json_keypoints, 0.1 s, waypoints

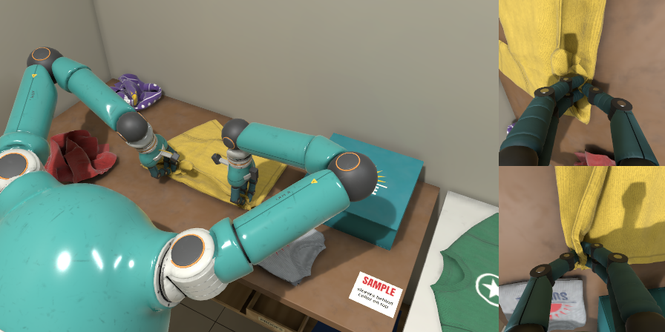R 439 -135 26, 11 0 -99, 99 0 11, 0, tips 0 -9 146, 12 4 148, -12 5 147. L 429 104 32, 42 0 -91, -91 0 -42, 0, tips 0 7 146, 12 -5 147, -12 -3 148. Base. Camera -275 -545 897, 64 35 -68, 48 -88 0
{"right": {"points": [425.2, -135.3, 145.1, 428.7, -135.3, 24.7, 448.5, -135.3, 26.9], "thumb": [0.0, -8.7, 146.1], "index": [11.5, 3.7, 147.8], "middle": [-11.5, 5.0, 147.0]}, "left": {"points": [379.1, 103.7, 141.1, 420.1, 104.0, 27.9, 438.3, 104.0, 36.2], "thumb": [0.0, 7.5, 146.4], "index": [11.5, -4.8, 147.5], "middle": [-11.5, -3.3, 148.0]}, "base": [0.0, 0.0, 0.000]}

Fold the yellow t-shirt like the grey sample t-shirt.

{"right": {"points": [424.1, -136.1, 144.9, 428.6, -135.3, 24.5, 448.5, -135.3, 26.9], "thumb": [0.0, 10.2, 136.5], "index": [11.5, -12.3, 140.1], "middle": [-11.5, -9.3, 140.3]}, "left": {"points": [380.3, 103.1, 144.7, 420.0, 103.9, 31.0, 438.2, 104.1, 39.1], "thumb": [0.0, -11.6, 136.8], "index": [11.5, 10.2, 140.7], "middle": [-11.5, 12.8, 140.3]}, "base": [0.0, -0.4, 0.000]}
